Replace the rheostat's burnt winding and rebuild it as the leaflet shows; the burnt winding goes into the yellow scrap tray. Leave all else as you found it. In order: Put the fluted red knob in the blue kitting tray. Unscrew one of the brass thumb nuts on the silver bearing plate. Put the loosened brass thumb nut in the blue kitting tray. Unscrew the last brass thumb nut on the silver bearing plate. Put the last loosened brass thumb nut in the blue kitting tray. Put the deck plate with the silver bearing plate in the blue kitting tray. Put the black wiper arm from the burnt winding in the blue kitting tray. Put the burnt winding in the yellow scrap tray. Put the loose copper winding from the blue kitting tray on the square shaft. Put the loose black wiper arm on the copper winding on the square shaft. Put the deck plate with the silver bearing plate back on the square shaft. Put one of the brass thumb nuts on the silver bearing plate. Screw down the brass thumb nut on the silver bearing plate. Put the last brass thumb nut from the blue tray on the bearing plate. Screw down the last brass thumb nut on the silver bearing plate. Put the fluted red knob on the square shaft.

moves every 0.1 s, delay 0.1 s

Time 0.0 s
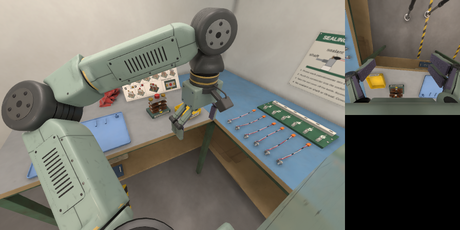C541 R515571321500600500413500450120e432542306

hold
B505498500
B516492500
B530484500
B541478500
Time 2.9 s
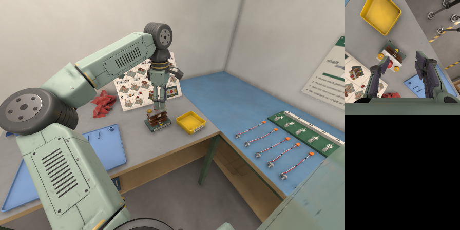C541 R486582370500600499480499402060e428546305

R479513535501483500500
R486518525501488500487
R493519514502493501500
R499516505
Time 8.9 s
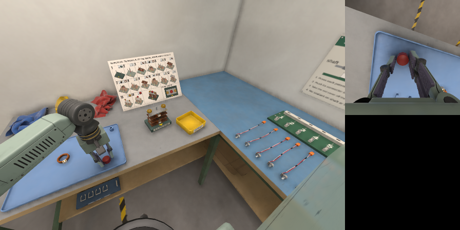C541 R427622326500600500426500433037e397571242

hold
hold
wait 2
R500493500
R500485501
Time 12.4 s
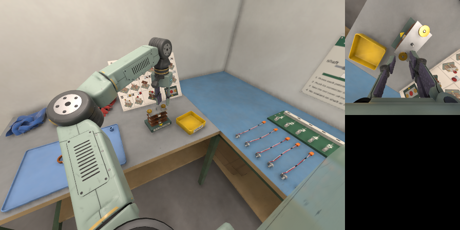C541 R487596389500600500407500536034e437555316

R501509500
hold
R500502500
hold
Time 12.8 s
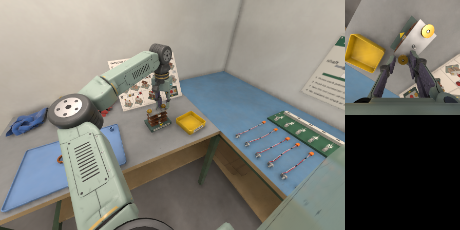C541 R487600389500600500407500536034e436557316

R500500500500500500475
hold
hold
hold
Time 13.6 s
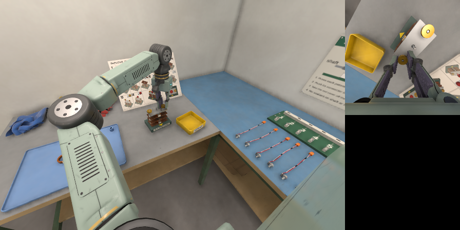C541 R487600389500600500407500536022e436557316

hold
hold
R500500500500483500500
R500500501500463500500
R500500501500448500500
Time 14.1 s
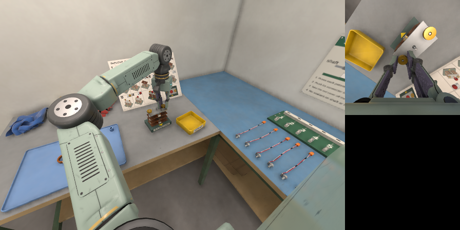C541 R487600389500600500402500521022e436557316

R500500501500441500500
R500500501500438500500
R500500501500438500500
R500500501500437500500e502486495
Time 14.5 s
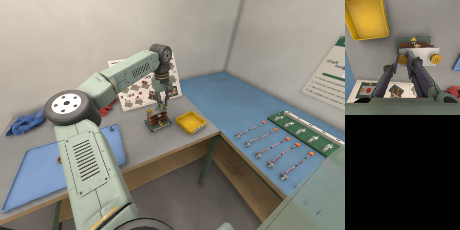C541 R487600389500600500419500442022e436554315

R500500501500436500500
R499500501500438500500
R499500500500437500500
R499500500500437500500e501494498
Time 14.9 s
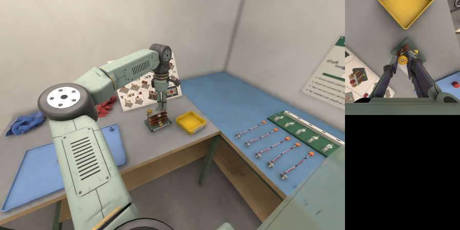C541 R487600389500600500496500400022e437549314

R499500500500438500500e500500500
R500500500500436500500
R500500500500437500500e499502500
R500500500500437500500
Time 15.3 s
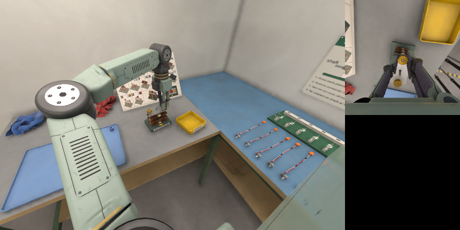C541 R486600389500600500575500434022e438546313

R500500500500438500500e501497499
R500500500500438500500e499502500
R500500500500437500500
R500500500500437500500e499501500
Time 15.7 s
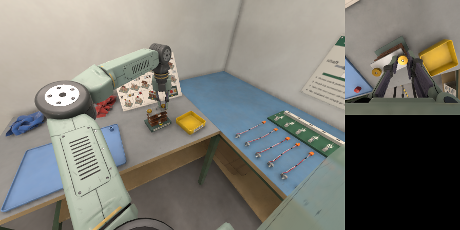C541 R486600389500600500599500517022e437547313

R500500500500436500500e499503501
R500500500500437500500
R500500500500438500500e500500500
R500500500500438500500e500502501
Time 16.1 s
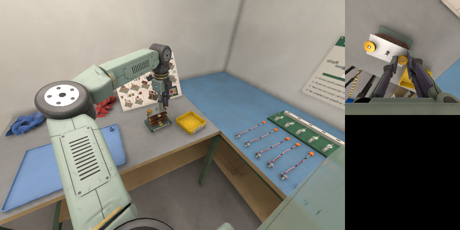C541 R486600389500600500537500593022e437547313

R500500500500439500500
R500500500500444500500
R500500500500454500500
R500500500500472500500
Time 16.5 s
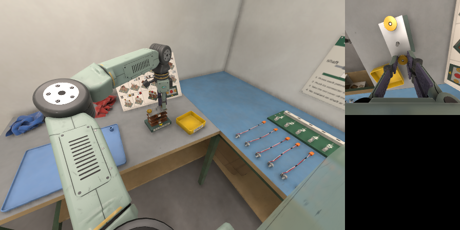C541 R487600388500600500467500595022e438545313

R500500500500489500500
R500500500500498500500
hold
hold
R500500500500518500515
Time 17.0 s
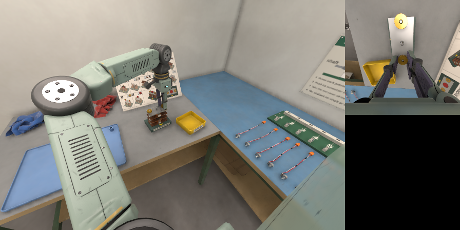C541 R487600388500600500451500587022e438543312

R500500500500538500509
R500500500500552500500
R499500500500558500500
R499500500500560500500
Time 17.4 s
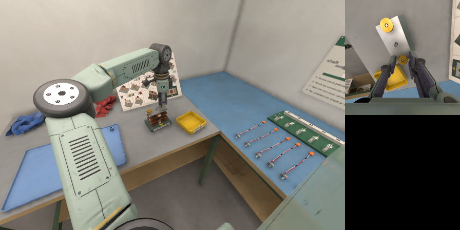C541 R487600388500600500495500600031e437546313

R499500500500562501500
R500500501500563501500
R500500501500563500500
R500501500500562500500
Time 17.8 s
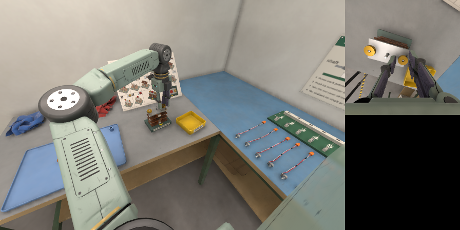C541 R486599389500600500574500567031e437550314

R500500500500562500500
R500500500500562500500
R500500501500563500500
R501501500500563500500
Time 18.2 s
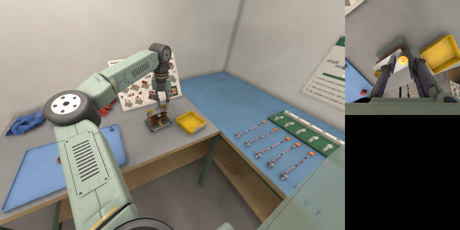C541 R486599389500600500599500484031e436554315

R501500501500563500500
R501500500500562500500
R500500500500562501500
R501500500500563500500e501498500
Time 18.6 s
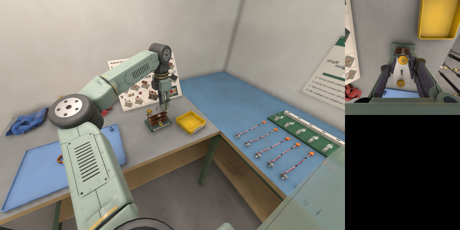C541 R486600389500600500550500413031e436558316

R501500500500563500500
R500500500500561500500
R500500500500563500500
R501500500500563500500e500496499
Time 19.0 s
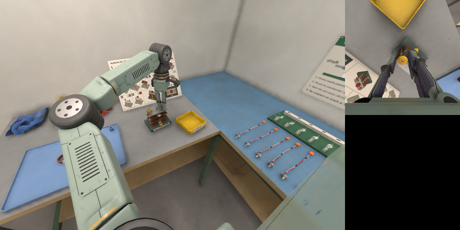C541 R487599389500600500463500407031e436558317

R500500500500562500500
R500500500500561500500
R500501500500561500500
R500500499500556501500
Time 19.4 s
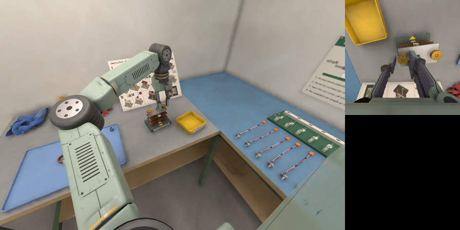C541 R487600389500600500404500471031e436559317

R500500499500543501478
R501500500500510500500
R500500501500475500500
R500499500500451500500
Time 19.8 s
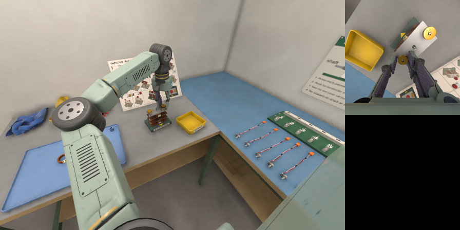C541 R487600389500600500403500526026e436560317

R500499500500441500500
R500499500500438500500
R500499500500437500500
R500499500500438500500
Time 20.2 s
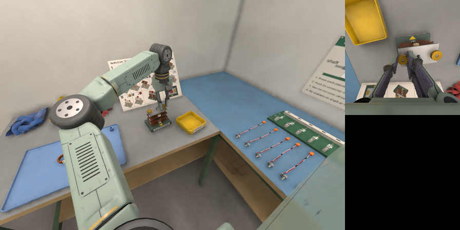C541 R487600389500600500413500450022e436558317

R500499500500438500500
R500499500501437500500
R500499500501438500500
R500499500500438500500e502487496
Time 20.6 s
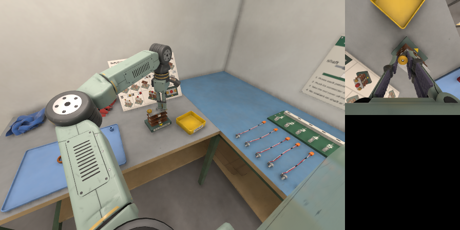C541 R487600389500600500485500401022e436554315

R500499500500437500500
R500499500501436500500
R500499500501438500500
R500499500501437500500
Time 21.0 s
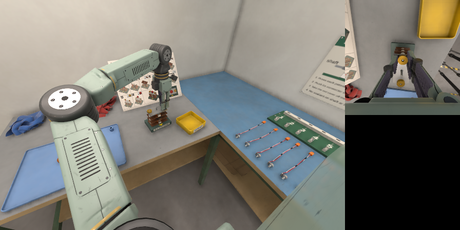C541 R486600389500600500567500426022e437549314

R500499500500438500500e500497498
R500499500500437500500
R500499500500438500500e500499500
R500499500501437500500e499503501
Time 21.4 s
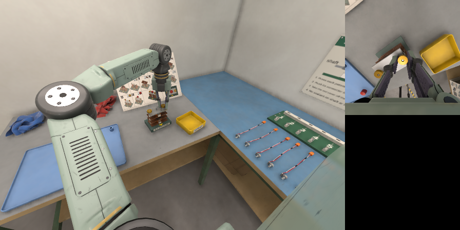C541 R486600388500600499600500506022e438546313

R500499500500436500500
R500499500500437500500e500502501
R500499500500437500500e499502501
R500499500500438501500
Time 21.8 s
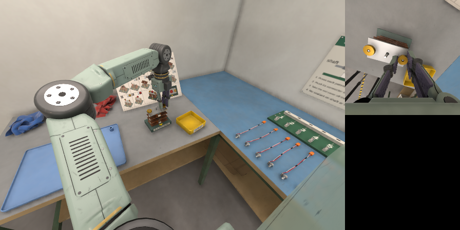C541 R486600388500600500557500582022e437547313

R500499500500438501500e501500501
R500499500500444500500
R500499500500453500500
R500499500500472500500
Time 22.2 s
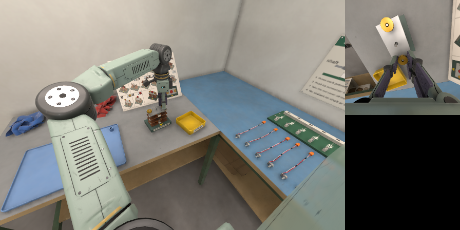C541 R487600388500600500475500597022e437547313

hold
hold
hold
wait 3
R499498499
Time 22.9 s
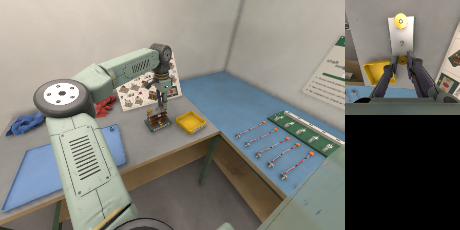C541 R487600388500600500452500588022e438545313

hold
hold
R500500500
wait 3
R499499499500518500514
R499498499500537500509
R499498499500552500500
